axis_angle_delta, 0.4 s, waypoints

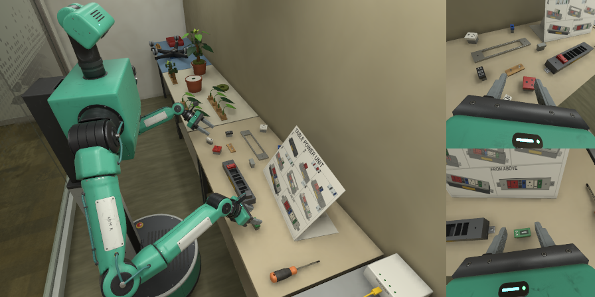R 555 -290 83, 68 18 -71, 25 -97 -1, 60. L 448 298 128, 75 -38 -54, -48 -88 -5, 60. Base. Camera 362 -911 942, 10 78 -62, 99 -16 -4

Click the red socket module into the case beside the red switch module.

right position: 0.1 -0.3 -0.3; rotation: 0.03 -0.26 -0.97 1.1
left position: 1.4 -4.9 -5.5; rotation: -0.14 0.94 0.31 6.1
base: 0.0 0.0 0.0
